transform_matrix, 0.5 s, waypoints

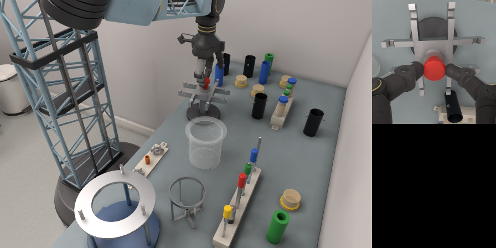R 497 159 177, 0 1 -100, -15 99 1, 29, tips 0 -27 175, 30 105 172, 0 26 178, -30 106 170. Base. Camera 917 -676 746, -39 65 -65, 86 51 0
matrix: -0.989 -0.147 -0.003 0.497 -0.147 0.989 0.008 0.159 0.002 0.008 -1.000 0.177; gripper: 0.029; thumb: 0.000 -0.027 0.175; index: 0.030 0.105 0.172; middle: 0.000 0.026 0.178; ring: -0.030 0.106 0.170
base: 0.000 0.000 0.000

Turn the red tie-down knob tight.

matrix: -0.996 -0.094 -0.002 0.500 -0.094 0.996 0.001 0.158 0.002 0.001 -1.000 0.178; gripper: 0.015; thumb: 0.000 -0.022 0.173; index: 0.030 0.101 0.174; middle: 0.000 0.016 0.175; ring: -0.030 0.099 0.174
